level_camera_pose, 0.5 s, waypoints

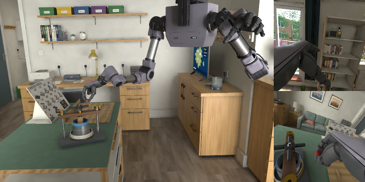R -318 390 1388, -26 94 -23, -93 -18 33, 13, tips 15 34 123, 22 62 125, 5 62 125, -12 43 55, -28 40 51. L 354 9 838, -60 59 -55, -35 42 84, 96, tips 15 12 123, 26 -105 124, 5 -106 125, -16 -106 122, -40 -102 103. Base. Camera 607, -1 24 97, 100 2 0
R420597597474594477407482533013t500500500i500500500m500500500r500500500l500500500 L589502460440559445465542584096t500500500i500500500m500500500r500500500l500500500 B500500500

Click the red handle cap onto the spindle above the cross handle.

R415590577493598484403497525000t504529487i499484494m500485493 L589502460440559446465542584096
